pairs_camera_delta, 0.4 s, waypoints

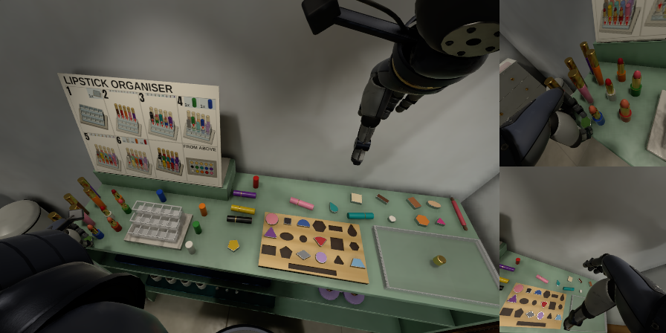R 174 -54 350, 0 66 75, 41 -68 60, 96, tips 15 -12 123, 21 106 124, 4 106 125, -13 107 122, -28 104 102. L -464 205 647, 16 52 84, 72 52 -46, 10, tips 15 -28 124, 16 -61 126, 6 -44 72, -10 -40 63, -21 -39 57. Base. Camera 642, 0 -66 -75

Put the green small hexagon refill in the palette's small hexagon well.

R: position x=+0 y=+0 z=+0 | L: position x=+3 y=-36 z=-39 rotation rx=+0.1 ry=+1.1 rz=+1.3 grip=-10 thumb thumb_x=+1 thumb_y=-8 thumb_z=-2 index index_x=+1 index_y=+8 index_z=-2 middle middle_x=+0 middle_y=+0 middle_z=-4 ring ring_x=+0 ring_y=-1 ring_z=-4 little little_x=+0 little_y=-1 little_z=-3 | base forward=+0 left=+0 turn_left=+0.0
